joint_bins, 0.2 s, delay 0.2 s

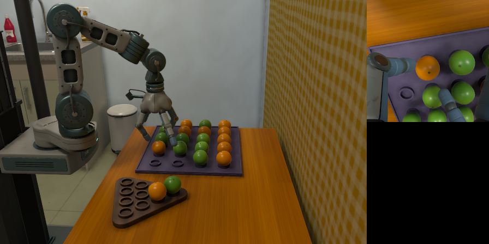R joints 36 -60 -5 131 0 54 -11, 436 7 88, 0 0 -100, 82 57 0, 58, tips 0 -39 157, 123 0 138, 0 39 157, -124 0 138. Torso joints 463. Base. Camera 650 -1096 580, -10 92 -37, 99 10 -3

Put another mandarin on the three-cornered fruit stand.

128 129 136 135 128 114 128 93 128 128 128 128 128 128 128 128 128 128 128 128 128 128 128 128
